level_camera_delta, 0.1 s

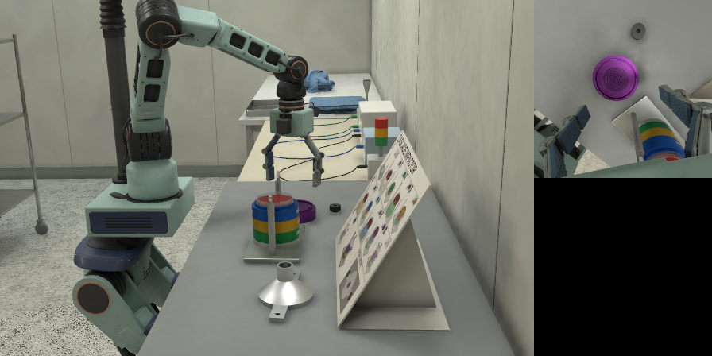R 49 472 1597, 0 100 -1, 85 0 -52, 123. Base. Camera 1442, -1 28 96, 100 4 0

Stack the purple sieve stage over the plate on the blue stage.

R505532517501500499500
